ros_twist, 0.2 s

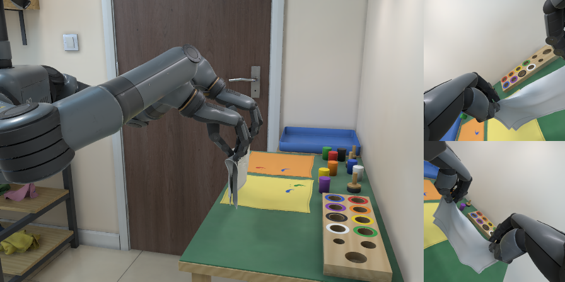R 580 -151 964, 21 7 -98, 98 -8 21, 0, tips 18 45 120, 25 59 124, 6 60 124, -13 54 121. L 652 12 961, 21 4 -98, -95 25 -19, 0, tips 18 -44 121, 25 -58 124, 6 -58 124, -13 -53 121. Base. Camera 424 -987 1220, 13 96 -26, 99 -13 -1

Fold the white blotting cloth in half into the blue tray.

right_twist: {linear: {x: 0.000, y: 0.000, z: 0.000}, angular: {x: 0.00, y: 0.00, z: 0.00}}
right_gripper: {position: 0.001}
right_thumb: {thumb_x: 0.000, thumb_y: 0.000, thumb_z: 0.000}
right_index: {index_x: 0.000, index_y: 0.000, index_z: 0.000}
right_middle: {middle_x: 0.000, middle_y: 0.000, middle_z: 0.000}
right_ring: {ring_x: 0.000, ring_y: 0.000, ring_z: 0.000}
left_twist: {linear: {x: 0.000, y: 0.000, z: 0.000}, angular: {x: 0.00, y: 0.00, z: 0.00}}
left_gripper: {position: 0.000}
left_thumb: {thumb_x: 0.000, thumb_y: 0.000, thumb_z: 0.000}
left_index: {index_x: 0.000, index_y: 0.000, index_z: 0.000}
left_middle: {middle_x: 0.000, middle_y: 0.000, middle_z: 0.000}
left_ring: {ring_x: 0.000, ring_y: 0.000, ring_z: 0.000}
cmd_vel: {linear: {x: 0.014, y: 0.001}, angular: {z: 0.40}}
